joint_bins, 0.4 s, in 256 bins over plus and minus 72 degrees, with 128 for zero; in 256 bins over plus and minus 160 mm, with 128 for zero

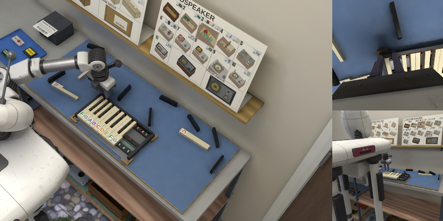R joints -75 101 72 116 76 96 -46, 658 109 63, 10 0 -99, 3 -100 0, 26. Torso joints 447. Base. Camera -78 -715 1480, 48 33 -81, 65 -76 7

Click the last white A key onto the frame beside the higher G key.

123 125 132 106 134 129 155 61 128 128 128 128
